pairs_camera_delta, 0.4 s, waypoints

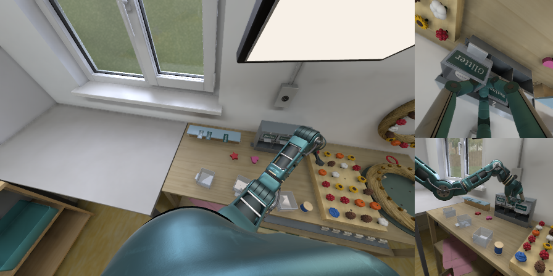R 442 25 715, 15 8 99, -97 -16 16, 0, tips 0 -10 152, 6 3 151, -6 3 151. Base. Camera 732, 0 -62 -78

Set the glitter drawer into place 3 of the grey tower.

position x=+1 y=-4 z=+2 rotation rx=-0.6 ry=-0.1 rz=+0.1 grip=+23 thumb thumb_x=+0 thumb_y=+23 thumb_z=-14 index index_x=-26 index_y=-14 index_z=-21 middle middle_x=+25 middle_y=-14 middle_z=-22 | base forward=+0 left=+0 turn_left=+0.0
